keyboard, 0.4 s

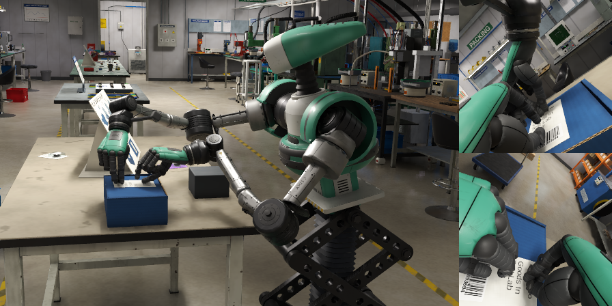R -297 401 1527, -1 100 -3, -6 -3 -100, 0, tips 15 42 124, 23 50 125, 6 49 125, -10 43 56, -22 41 51. L -232 402 1542, -60 78 -17, 75 63 21, 0, tips 16 -40 122, 15 -62 125, 7 -44 74, -10 -40 66, -22 -39 60. Base. Camera 494, 1 20 98, 100 -3 0

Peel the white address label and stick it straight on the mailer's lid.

R> d26 f1 w7 L> z26 thumb 0 8 1
